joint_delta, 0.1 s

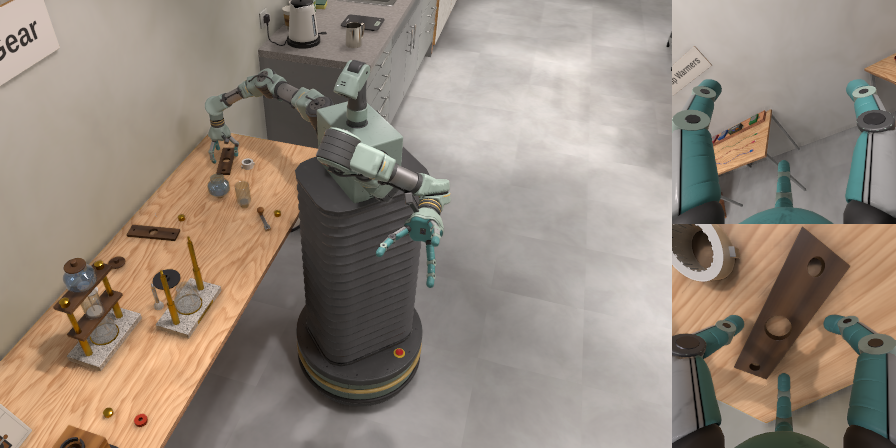R joints 68 83 -103 56 129 -71 13, 300 -732 38, 0 1 -100, 90 -45 0, 99, tips 0 -58 146, 50 29 147, -50 29 147. L joints 139 17 67 144 1 -138 15, 202 624 545, 69 72 -7, 72 -69 0, 142, tips 0 82 147, 71 -41 147, -71 -41 147. Torso joints 373. Base. Camera 778 1409 1500, -32 -68 -66, -90 44 -1

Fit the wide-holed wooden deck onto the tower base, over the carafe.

R498499499501494505502501t500500500i500500500m500500500
